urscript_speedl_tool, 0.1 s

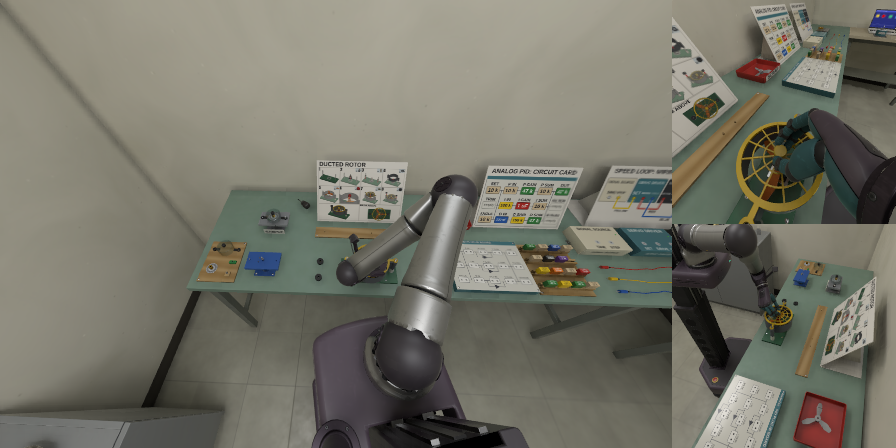R 143 780 437, -4 82 57, 100 -1 8, 15, tips 15 31 124, 24 60 125, 6 60 125, -10 43 56, -22 42 51. Base. Head -10 52. Camera 901, 0 79 61, 100 0 0

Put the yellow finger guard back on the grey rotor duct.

speedl(in_tool([-0.006, -0.001, 0.011, 0.00, 0.00, 0.00]), a=5)
rq_move(255)
set_thumb([0.000, 0.000, 0.000])
set_index([0.000, 0.000, 0.000])
set_middle([0.000, 0.000, 0.000])
set_ring([0.000, 0.000, 0.000])
set_little([0.000, 0.000, 0.000])
set_base([0.000, 0.000, 0.00])
set_head([0.00, 0.00])
